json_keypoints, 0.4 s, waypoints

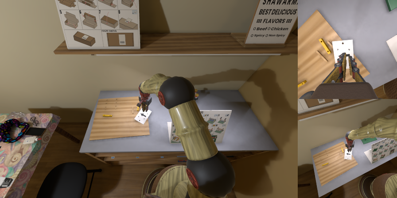R 551 354 112, 0 1 -100, -32 -95 -1, 8. Base. Camera 51 213 932, 60 13 -79, 22 -98 0
{"arm": {"points": [550.7, 353.2, 232.3, 555.6, 367.3, 112.4, 546.8, 341.1, 112.2]}, "base": [0.0, 0.0, 0.000]}

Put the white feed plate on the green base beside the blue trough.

{"arm": {"points": [532.2, 373.1, 200.1, 546.2, 414.2, 80.5, 522.0, 333.1, 79.8]}, "base": [0.2, 0.1, 0.000]}
